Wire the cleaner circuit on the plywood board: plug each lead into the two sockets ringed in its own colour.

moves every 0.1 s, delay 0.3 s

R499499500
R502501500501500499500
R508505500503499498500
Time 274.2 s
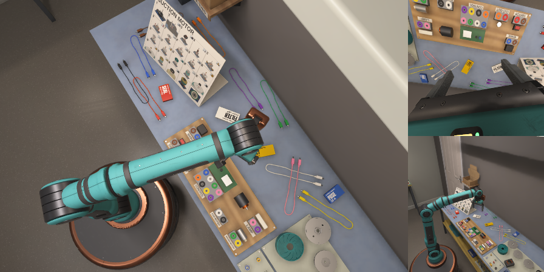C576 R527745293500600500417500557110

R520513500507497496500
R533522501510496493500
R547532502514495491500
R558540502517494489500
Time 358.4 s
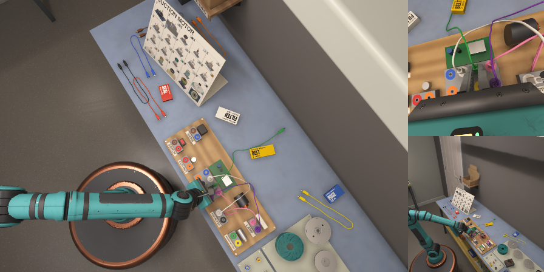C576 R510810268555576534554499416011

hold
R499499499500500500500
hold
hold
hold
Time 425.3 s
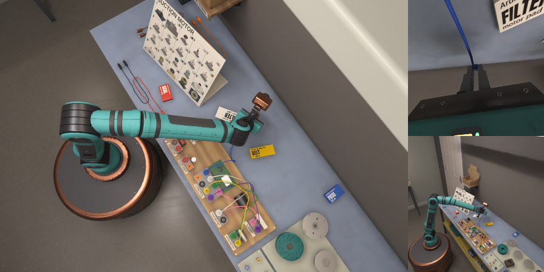C576 R556802348542572555420501559011

R457466486470460506500
R455470485470459503500
R453474485469459499500
R452479484470458495500
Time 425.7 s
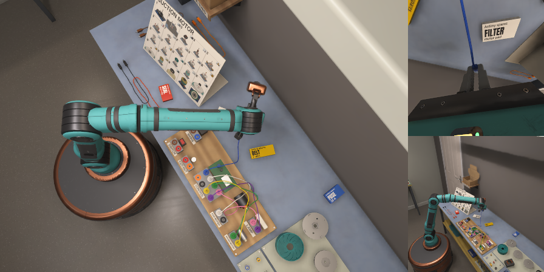C576 R545787344511591540403502522011

R451485483471458492500
R450489483473458489500
R449493482475460486500
R449498481478461483500
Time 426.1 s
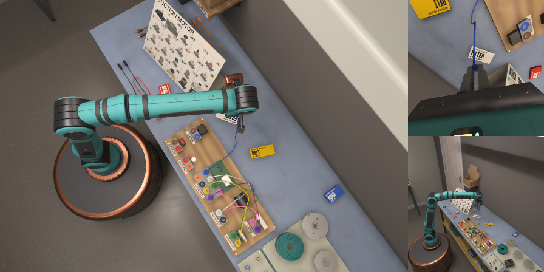C576 R530779339500600507403502475011

R450503481481462482500
R451508481484463481500
R453516482487466481500
R456524483490469481500
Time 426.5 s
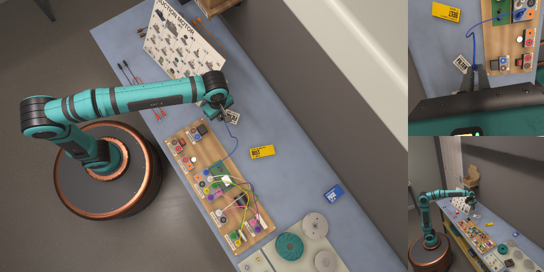C576 R514776333518597481426501433011

R463537486493474484500
R471547489495480487500
R481551493498487492500
R489548495499493495500
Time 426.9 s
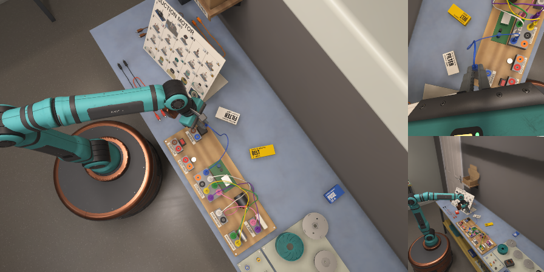C576 R498781326547586479459500409011

R495537497
R497527498
R498514499
hold
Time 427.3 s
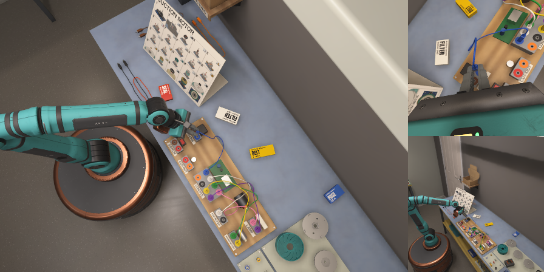C576 R491797323561578486478500403011

hold
hold
hold
hold
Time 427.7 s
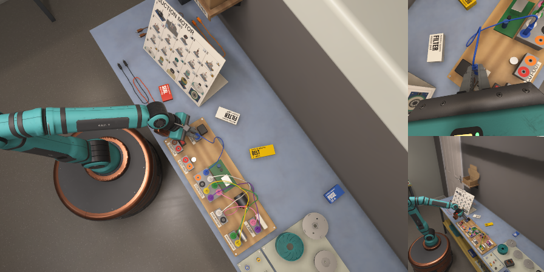C576 R490804323562578486478500402011

R500500499
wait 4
R500503500
R500506501500500499500
R500509501
R499508500
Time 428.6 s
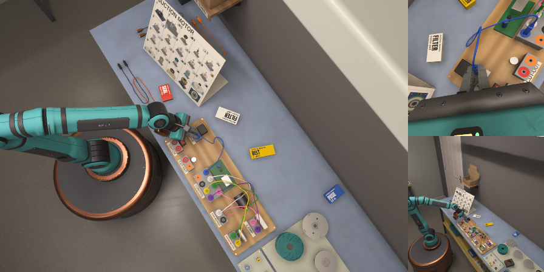C576 R490805323562578486478500402011

R499507499
R499506499
R500506499
R500508500
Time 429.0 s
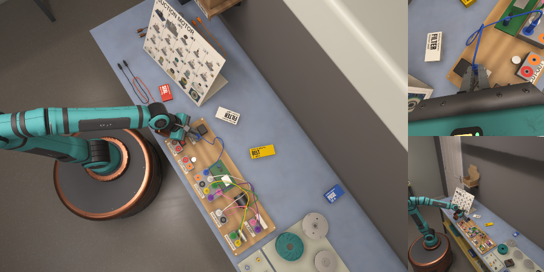C576 R491807323562577486478500402011

R500511500
R501512499
R501512499
R501512499
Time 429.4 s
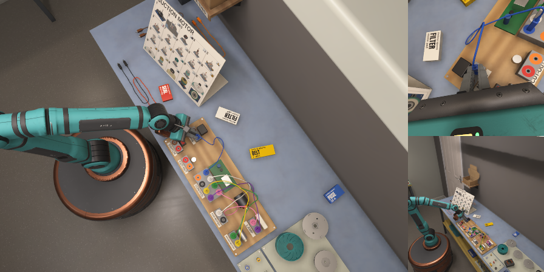C576 R490809323563577486478500402011

hold
hold
R500503499500500501500
R499499499500500500500
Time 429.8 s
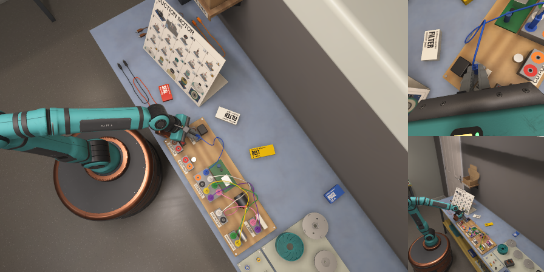C576 R490810323563576486478500402011

R499498499
hold
hold
hold
R499498499500500500512
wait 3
R498497500
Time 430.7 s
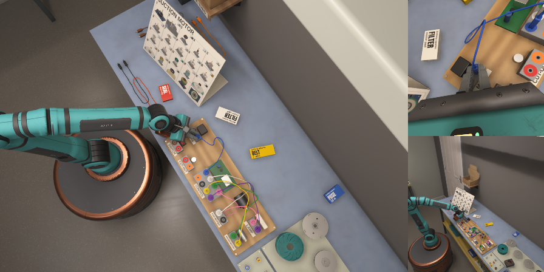C576 R490810323563576486478500402022

R494492501
R488484503
R477473509500501502500
R466464516501503504500
R453460527503505510500
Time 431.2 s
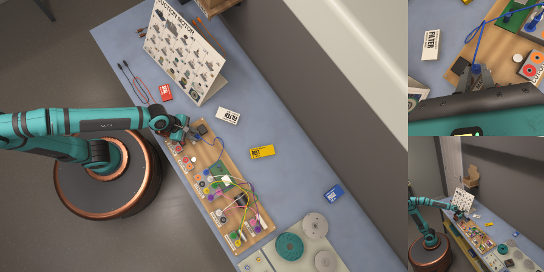C576 R490809323563576486478500402023

R445461538504508515500
R439469549507510520500
R438478556508512524500
R437487560511513527500
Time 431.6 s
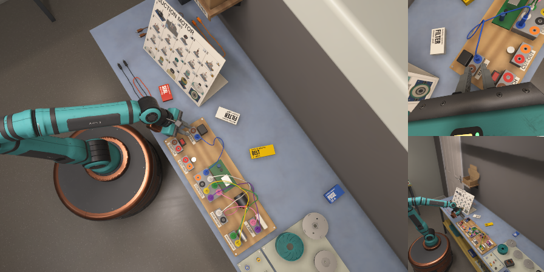C576 R480799328559579485475500403023

R437493563512514529500
R437498564515515530500
R437500565516515531500
R438503565518515530500
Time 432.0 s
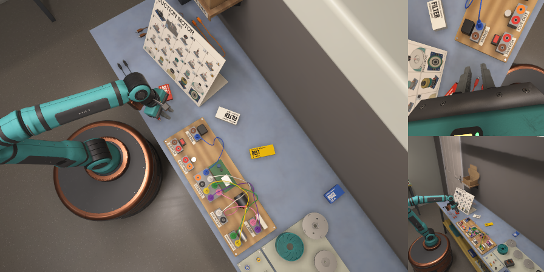C576 R460791345536592486463500407023

R439504565520515530500
R439506565521516529500
R440506565523516528500
R441508565524516527500
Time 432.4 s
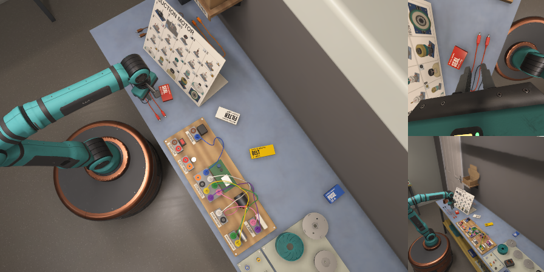C576 R439791366502600499447500415023

R442509564525516525500
R443511562525516524500
R446513559525516522500
R454518550522514518500
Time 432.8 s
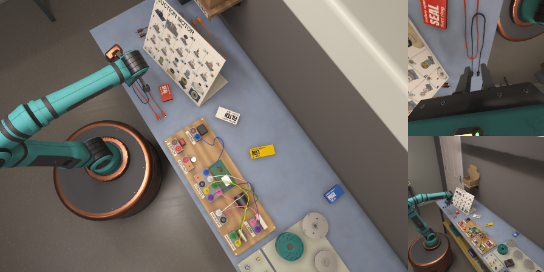C576 R419793388473593525433500426023

R464522539519511514500
R477523525513507509500
R488521514
R495514506
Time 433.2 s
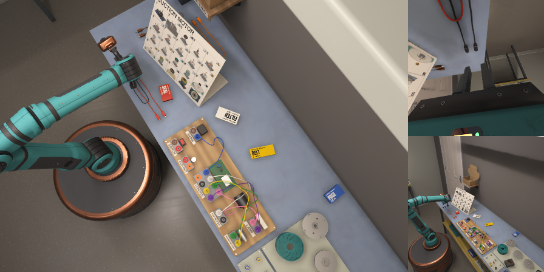C576 R400798408459573554421500439023

hold
R499502499501501500500
hold
R500499499
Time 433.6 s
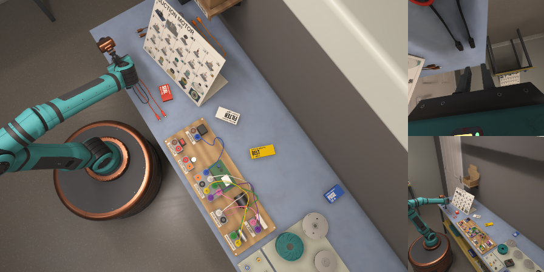C576 R394805415457563564417500444023

R500500500
R500508499
R499518497500501500500
R499527496500502500500
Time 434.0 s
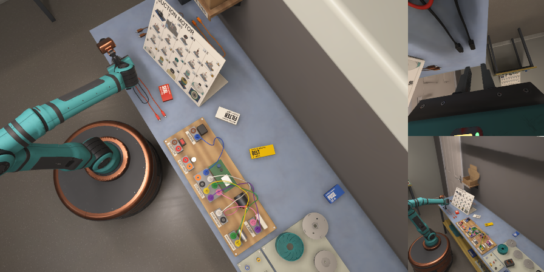C576 R394805415457563565417500445023

R499530496500503500500
R499527497
R499521498
R499513499
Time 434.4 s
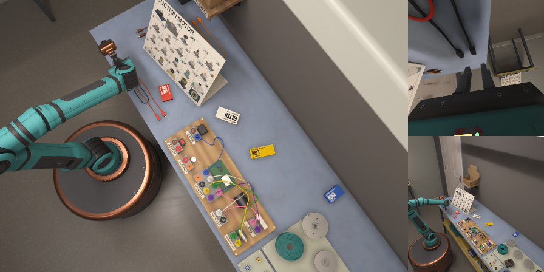C576 R394810414458563565416500446023

R500507499
R500503499
hold
hold
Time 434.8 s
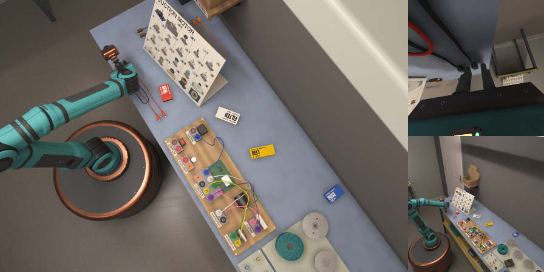C576 R394818414459563566415500447023

R500500499500500500477
hold
hold
hold
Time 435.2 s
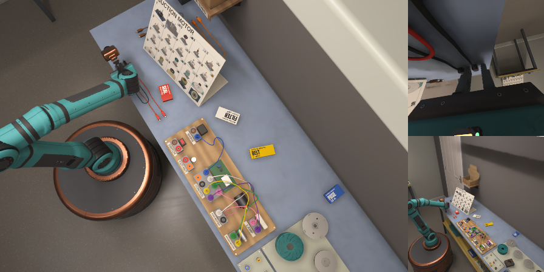C576 R394819414459563566415500447021

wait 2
R499493499499500499500
R500485499498499499500
R501469499496497498500
R502456499494494496500
R503441498491490493500
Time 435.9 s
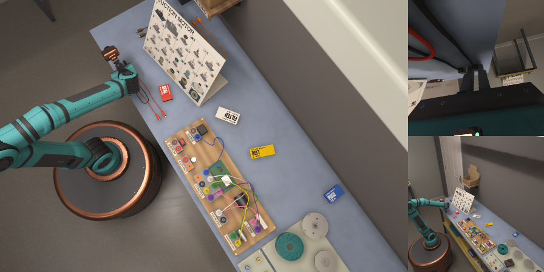C576 R394819414459563566415500447011

R504432497488487491500
R506427497486485489500
R507426497485484488500
R507426497485484486500
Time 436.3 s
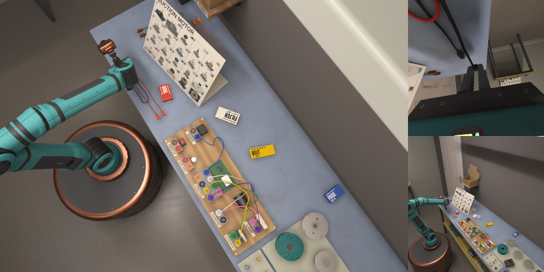C576 R395806413458568560418500442011

R507426496485483485500
R507425496486483483500
R507425496486482483500
R507424496487483482500
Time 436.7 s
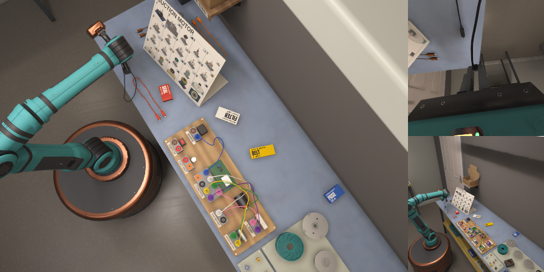C576 R397782413460583540430500429011

R508425496487483481500
R508424496489483479500
R508424496490482479500
R508423495490482478500
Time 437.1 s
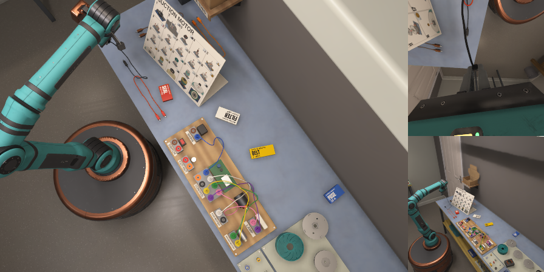C576 R400757412472594518446500416011

R508423495491483477500
R510424494492483476500
R512424492494483476500
R517425488495484475500
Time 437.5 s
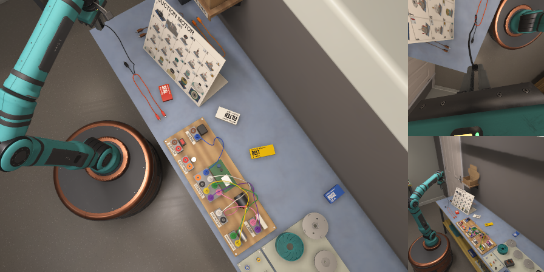C576 R403731410495600503464501407011

R522426484495485475500
R530431477496487475500
R538437471497489476500
R548448463499491478500
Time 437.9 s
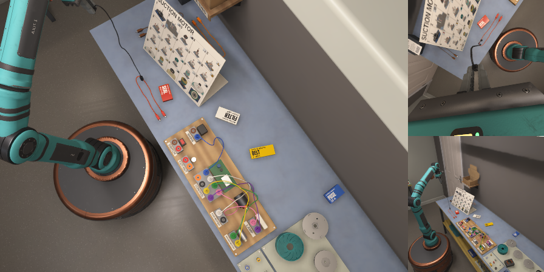C576 R407706408522597497483501402011

R555457458499494481500
R559469453499496484500
R561478452499498486500
R561486453499499489500
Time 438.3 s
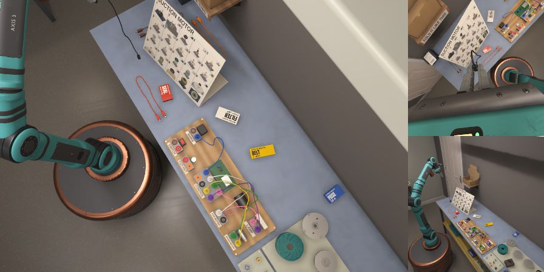C576 R418684400548588498496500400011

R558491455500500491500
R550494461500501493500
R542497468500501494500
R531499476
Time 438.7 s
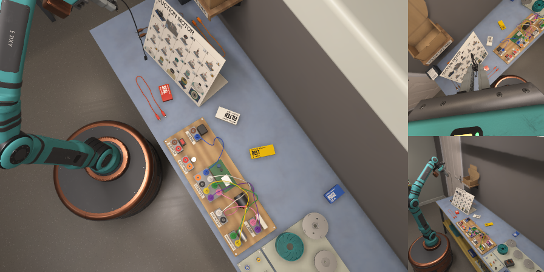C576 R439675384562579500499500400011

R522500483500500497500
R513501490
hold
hold
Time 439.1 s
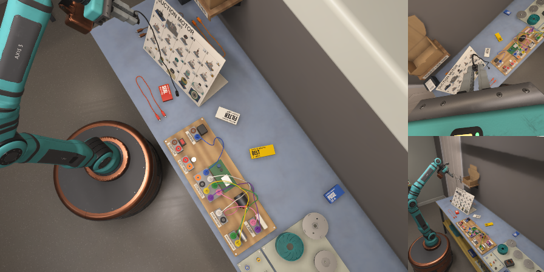C576 R454673373567574499498500400011

hold
R499499499
hold
hold
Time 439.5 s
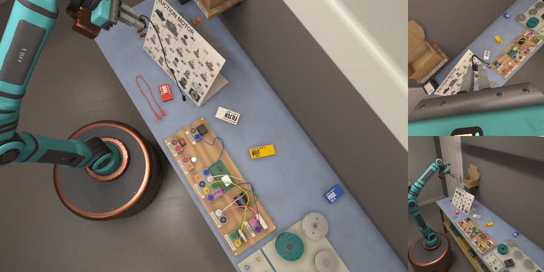C576 R457674370568573499498500400011

hold
hold
hold
R501495493500502500500
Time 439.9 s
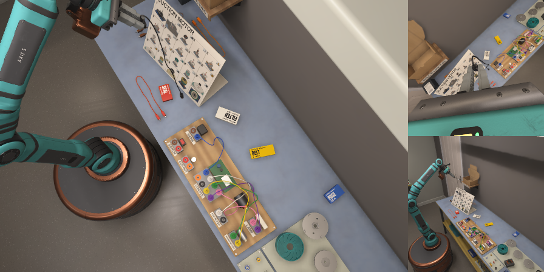C576 R457674370568573499499500400011

R504490486500503500500
R512484473500506500500
R522482463500507500500
R535484452500509500500
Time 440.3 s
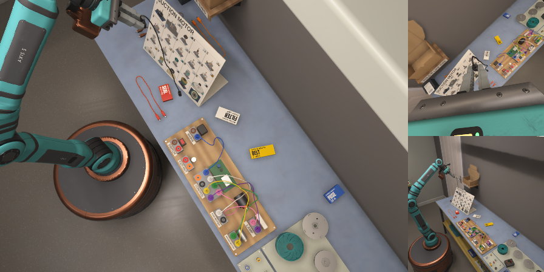C576 R457674370568573499498500400011

R545490446500509501500
R553498443499508500500
R558505443499507500500
R561512444499506500500
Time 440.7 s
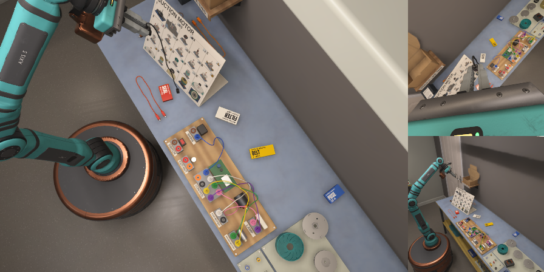C576 R464668360567574494491501400011

R562516445500505500500
R563520447500505500500
R563522448500505499500
R563524449
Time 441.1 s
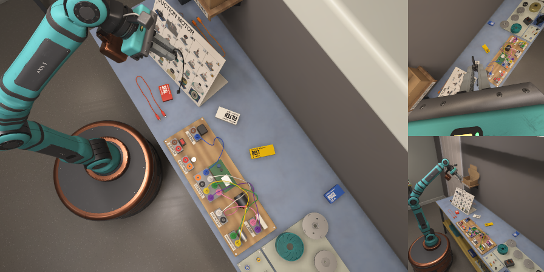C576 R483669341566574489483500401011

R563525450499504500500
R563525451500504500500
R565526452500504500500
R565527453500503500500
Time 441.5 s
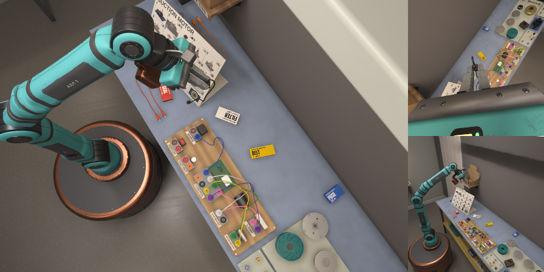C576 R505677324565575486478500402011

R565527454500503500500
R565527455499503500500
R565528457500504499500
R565530458500504500500
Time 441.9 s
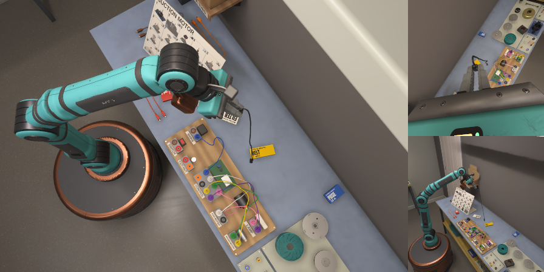C576 R527686308564575483474500403011

R564532460500504500500
R561536463500503500500
R555541467500503500500
R539545475500503500500
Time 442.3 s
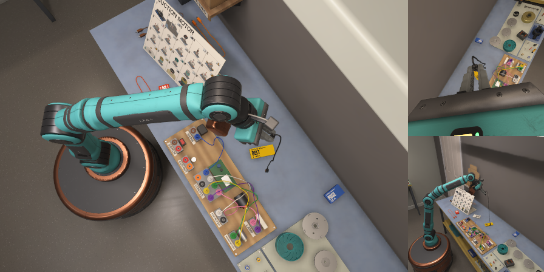C576 R550696294563575481470500404011

R522549483500503500500
R499553490500503501500
R480555494
R462555496500502501500
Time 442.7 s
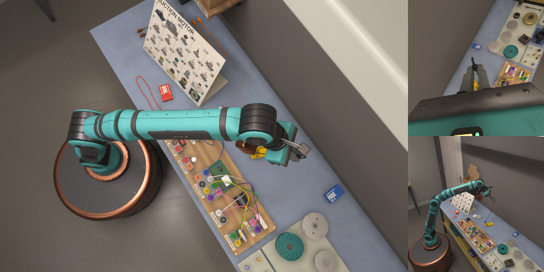C576 R569710282561576479467500406011

R451553496
R444551496501501501500
R440550495501501502500
R437549493
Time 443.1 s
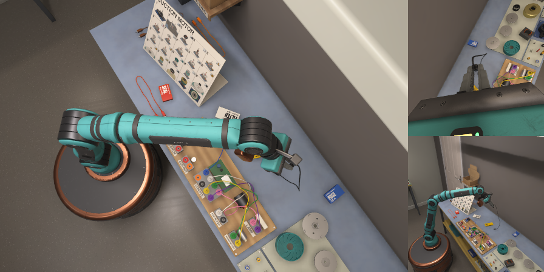C576 R567728279561576477464500407011

R435548493
R434548492500501501500
R435548492
R435550491
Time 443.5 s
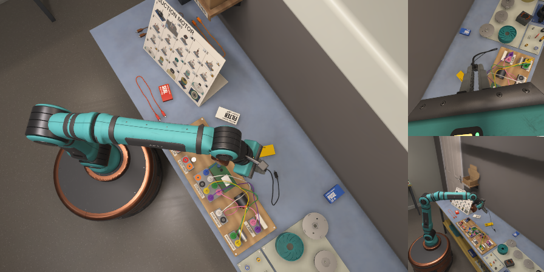C576 R548746278560577477463500407011

R436551491501501502500
R438554491
R441557491
R447560492
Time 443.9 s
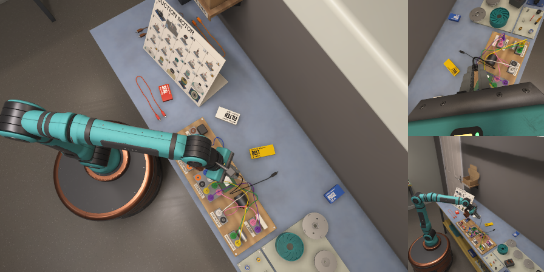C576 R526763275559577476463500407011

R454561493
R465558495
R476551496
R486539497
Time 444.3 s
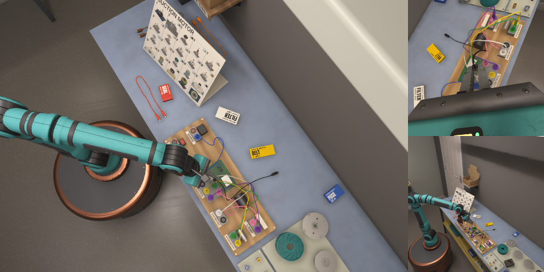C576 R506782272558578476462500407011

R493527498
R496515499
R498506500
hold
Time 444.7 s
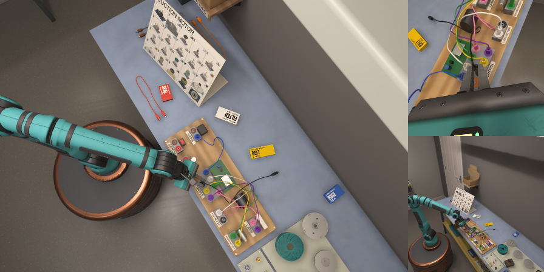C576 R497800270558578476462500408011

hold
hold
R499502500
R499506500
